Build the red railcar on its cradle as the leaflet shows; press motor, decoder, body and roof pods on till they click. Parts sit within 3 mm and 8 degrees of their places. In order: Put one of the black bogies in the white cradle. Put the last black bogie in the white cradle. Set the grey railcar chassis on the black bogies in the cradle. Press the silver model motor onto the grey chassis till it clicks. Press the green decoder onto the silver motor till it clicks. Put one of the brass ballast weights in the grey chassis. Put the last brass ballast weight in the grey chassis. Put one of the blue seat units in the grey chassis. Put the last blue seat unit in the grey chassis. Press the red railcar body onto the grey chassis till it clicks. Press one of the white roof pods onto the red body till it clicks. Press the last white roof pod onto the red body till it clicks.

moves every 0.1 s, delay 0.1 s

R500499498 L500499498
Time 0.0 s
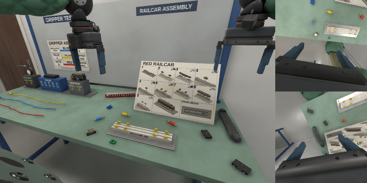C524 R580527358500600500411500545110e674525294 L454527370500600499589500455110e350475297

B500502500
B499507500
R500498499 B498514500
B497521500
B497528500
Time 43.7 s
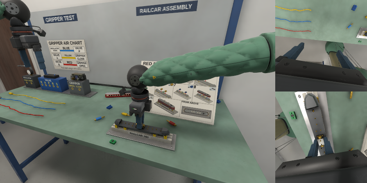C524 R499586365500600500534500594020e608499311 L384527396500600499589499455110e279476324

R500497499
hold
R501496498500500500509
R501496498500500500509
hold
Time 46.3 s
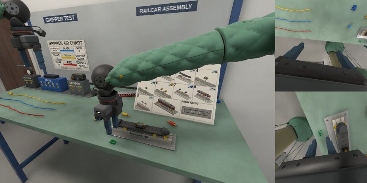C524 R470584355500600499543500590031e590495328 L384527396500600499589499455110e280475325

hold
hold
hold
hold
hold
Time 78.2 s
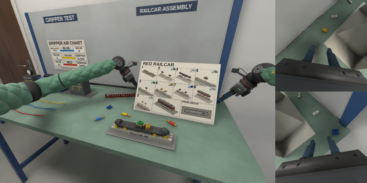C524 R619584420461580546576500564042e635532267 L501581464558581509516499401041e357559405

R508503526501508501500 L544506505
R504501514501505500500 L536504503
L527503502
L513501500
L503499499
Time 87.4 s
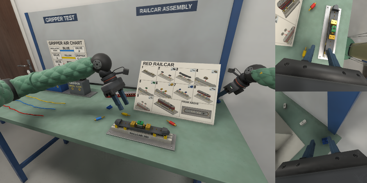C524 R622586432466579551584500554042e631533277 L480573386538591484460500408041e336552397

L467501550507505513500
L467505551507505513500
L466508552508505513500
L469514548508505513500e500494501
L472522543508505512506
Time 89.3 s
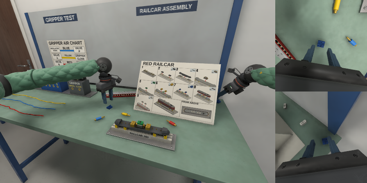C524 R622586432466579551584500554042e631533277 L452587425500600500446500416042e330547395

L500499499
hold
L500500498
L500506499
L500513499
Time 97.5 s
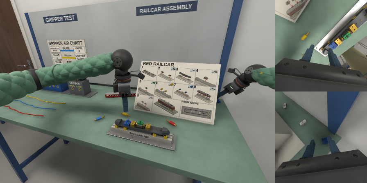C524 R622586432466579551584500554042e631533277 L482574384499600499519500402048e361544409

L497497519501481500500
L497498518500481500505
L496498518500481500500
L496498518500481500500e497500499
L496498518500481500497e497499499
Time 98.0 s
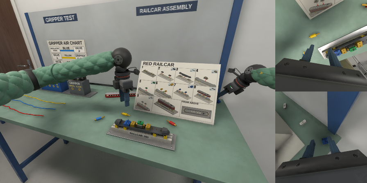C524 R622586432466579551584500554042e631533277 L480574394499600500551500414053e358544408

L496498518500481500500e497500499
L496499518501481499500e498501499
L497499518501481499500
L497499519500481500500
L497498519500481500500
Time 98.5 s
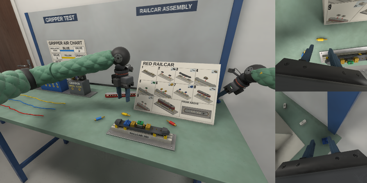C524 R622587432466579551584500554042e631533277 L478573404500600500578500437050e355543408

L496498518500481500500
L496498517500481500500
L496498518501481500500
L497499518501481500500
L497499518500481500500
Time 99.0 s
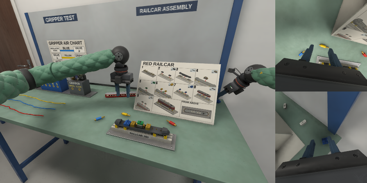C524 R622586432466579551584500554042e631533277 L477573414500600499595500467050e353543407

L497499518500481500500
L497498518501481500500e502499501
L497498518501481499500
L496498519500481499500
L496499518500481500500
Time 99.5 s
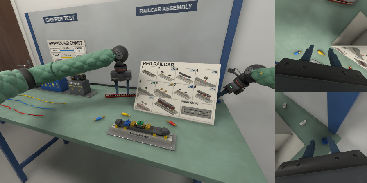C524 R622586432466579551584500554042e631533277 L475573424500600500600500502050e352542407

L497499518500481500500
L498499518500481500500
L497499518501481500500
L497499518501481500500
L496499518500481500500
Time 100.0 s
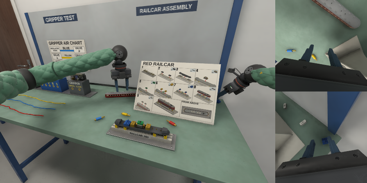C524 R622586432466579551584500554042e631533277 L473573434500600500593500536050e352543407

L497499518500481500500e506501502
L497499518501481500500e506501502
L497500518501482500500e507501502
L497501518500481500500
L496500518500481500500
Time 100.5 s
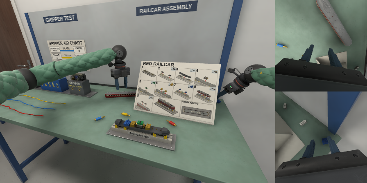C524 R622586432466579551584500554042e631533277 L472574444500600500576500566050e353543407

L496501517500481500500
L497501518501481500500
L497502518501481500500
L497502517501481500500
L497503517500481500500
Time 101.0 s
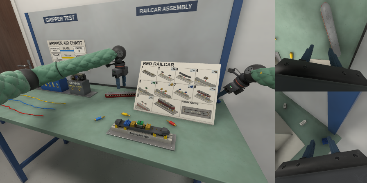C524 R622586432466579551584500554042e631533277 L470575454500600500549500587050e354544407

L497504516500482500500
L497506517501481500500e511503503
L497509515501481500500e509504502
L498511513501481500500e510506502
L498513510500483499500
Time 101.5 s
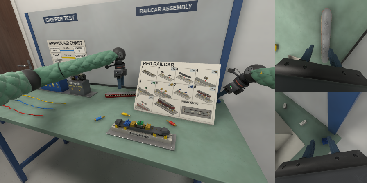C524 R622586432466579551584500554042e631533277 L468579463499600500516500599050e356545408

L499515505500487499500
L499512501500491500500
L499506499
hold
hold
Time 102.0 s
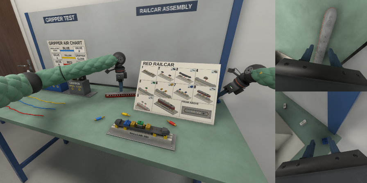C524 R622586432466579551584500554042e631533276 L468586466500600500495500600050e356548407

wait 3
L500498499
hold
hold
L500498499
hold
R500499500
R502505504
R504511508
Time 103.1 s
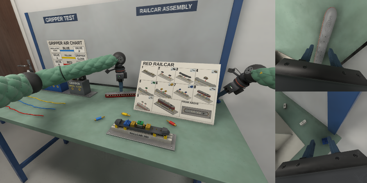C524 R622586432466579551584500554042e631533277 L468585466500600500495500600050e356548407

R504517507
R502518504
R501517501
R500510499
R500504499
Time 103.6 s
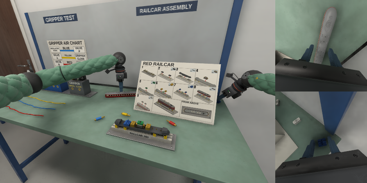C524 R623595436466579551584501555042e629538280 L468586466500600500495500600050e356548407

hold
R499499499500499500500
R500498499500499500476e494503511
R500498499e495500512
Re495502511
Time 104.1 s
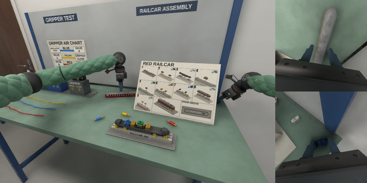C524 R623597436466579551583500555042e629538281 L468586466500600500495500600050e356548407

hold
hold
hold
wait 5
R499488497
R498478495
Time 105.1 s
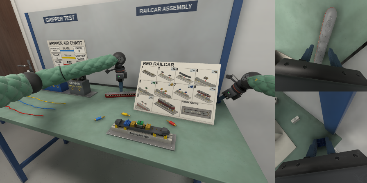C524 R624597436466579551583500555027e629538281 L468586466500600500495500600050e356548407

R496472492
R494475491
R496482493
hold
hold
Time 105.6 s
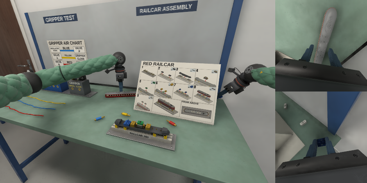C524 R622586432466579551583500555027e631533277 L468585466500600500495500600050e356548407

hold
R494495487500497500500
R488491474500493500500
R483488461500489500500
R478487453500486500500
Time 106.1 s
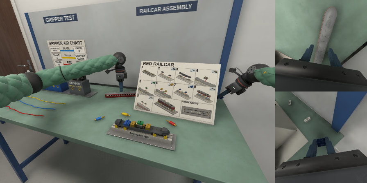C524 R620584426463579549580500560027e633533272 L468586466500600500495500600050e356548407

R476487449500485501500e508499471
R475487447500486501500
R476486448500487501500
R475486447499488500500
R473486449499490500500
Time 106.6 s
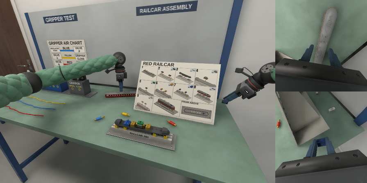C524 R609578399453579539563499577027e639531252 L468585466500600500495500600050e356548407

R470485452500493501500
R463488459500494501500e502497476
R455491467499495500500e501496486
R448493476499495500500e500499498
R444495482500495501500e500500503
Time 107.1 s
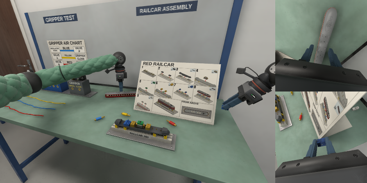C524 R591573377449579533554500584027e641528235 L468585466500600500495500600050e356548407

R444497487500495501500
R443497490500495500500
R441497490500495500500 L499498499
R443498491500495500500
R443498490500496500500e498500525
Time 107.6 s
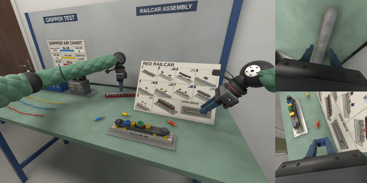C524 R562572370446579529547500588027e641528237 L468586466500600500495500600050e357548407

R443498491500496500500e498498527
R443498490500495501500
R442498490500495501500
R443499490500496500500
R443502491500496500500
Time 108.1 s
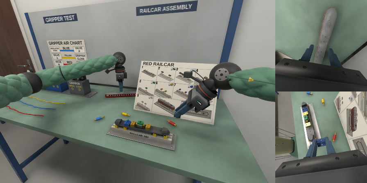C524 R532572364444579524540500592027e640528248 L468586466500600500495500600050e356548407

R448508491500496500500e493505536
R457514492500496500500e492507533
R473520495e495511521
R489522497e498514509
R499514498e499509503
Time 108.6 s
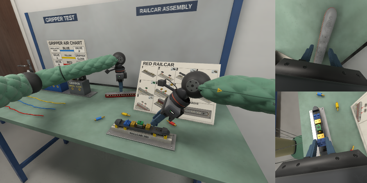C524 R511579361443579521535500594027e636530264 L468586466500600500495500600050e356548407

R501505498
hold
hold
R500501499500499500500
R500504499
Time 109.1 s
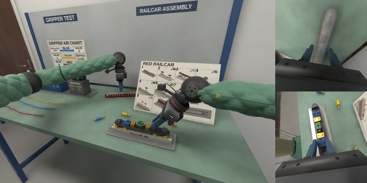C524 R512582361442579521534500594027e636531264 L468586466500600500495500600050e356548407

R500505499500499500500
R500504499
R500503498
R500503498
R500503499
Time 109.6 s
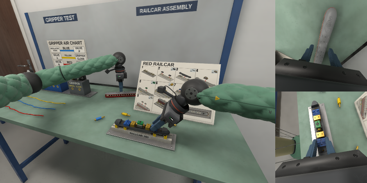C524 R512584361442579520533500594027e636533264 L468586466500600500495500600050e356548407

R500502499
hold
hold
R500500499500500500514
R500500499500500500512
hold
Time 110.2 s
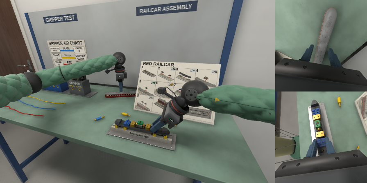C524 R512585361442579520533500594033e636533264 L468586466500600500495500600050e356548407

hold
R499491499
R499479499
R508472499500501500500
R524473501500502500500
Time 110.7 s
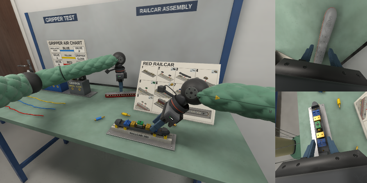C524 R512582361442579520533500594039e636532264 L468586466500600500495500600050e356548407

R540480503500504500505e506491475
R550489503500505500500
R554495504500505500504
R554498504500505500500
R554499504500505500500
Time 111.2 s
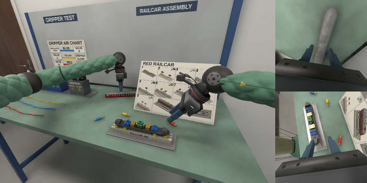C524 R532574363444579524540500592044e639528250 L468585466500600500495500600050e356548407

R555499504500506500500e502502476
R555498505500506500505e502500478
R555498505500505500500e501500483
R553499505500505499500e501501486
R555499505500506499500e500503489
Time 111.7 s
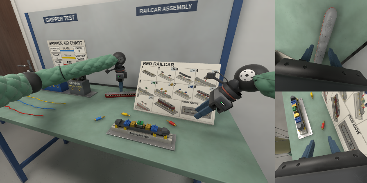C524 R560574367446579529548501588048e641528235 L468585466500600500495500600050e356548407

R552499507500505500500e500503495
R552500510501505500500e500502499
R551503516501504500500e500504508
R548504523500504500500
R541507530500503500500
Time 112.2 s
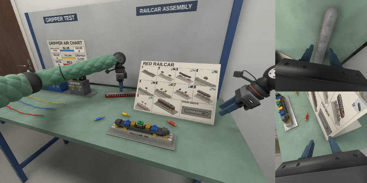C524 R588574373448578535556500583048e642529229 L468585466500600500495500600050e356548407

R536510537501502500500
R529512541501501500500
R523512545e494510553
R515512548501501500500e492508555
R508511552e489509559
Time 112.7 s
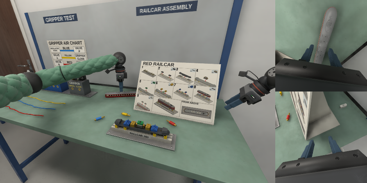C524 R606580393448578536558501582048e640533246 L468586466500600500495500600050e356548407

R500510553501502500500e486512560
R491508553501503500500e484510558
R483507552501504500500e482509558
R477505550501505499500e481507555
R473502548501505499500e479506554
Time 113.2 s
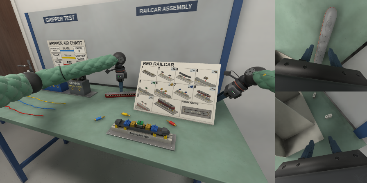C524 R605587420448577538561501579048e633536271 L468586466500600500495500600050e356548407

R472502544501505499500e479505549
R475502537500504500500e479506545
R481501529500503500500e481505538
R487499519501502500500
hold
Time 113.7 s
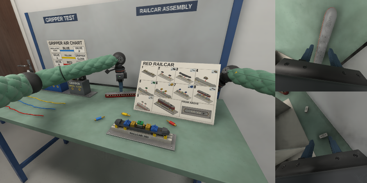C524 R593588441451577542566501575048e624536291 L468586466500600500495500600050e356548407

hold
R500498498
hold
L500503501
L501510503
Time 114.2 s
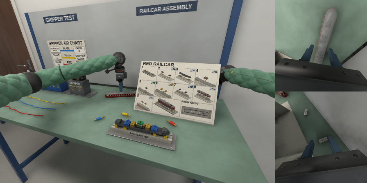C524 R591588443452576543567500574048e623536292 L468585466500600500495500600050e356547407

L501516504500501500500
L501519502
L500518499
L500513498
L500507499
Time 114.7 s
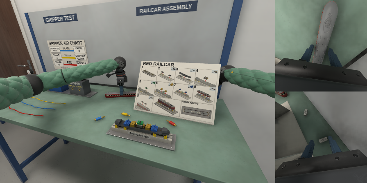C524 R591589443452576543567500574048e623536292 L468594467500600499496501600050e357551407

hold
hold
L500498498501500500476
hold
hold
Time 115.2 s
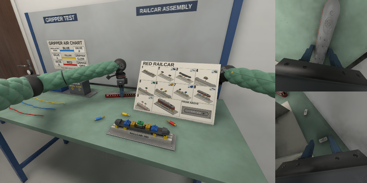C524 R591589443452576543567500574048e623536292 L468596467500600500496500600050e357552406

hold
hold
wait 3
L500488499
L500478499
L500470499
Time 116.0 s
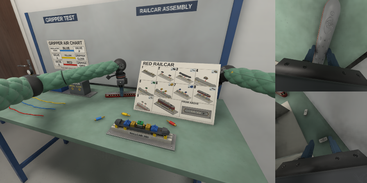C524 R591589443452576543567500574048e623536292 L468595467500600500496500600038e357552406

L500470499e509489505
L500479499
hold
hold
L500498499
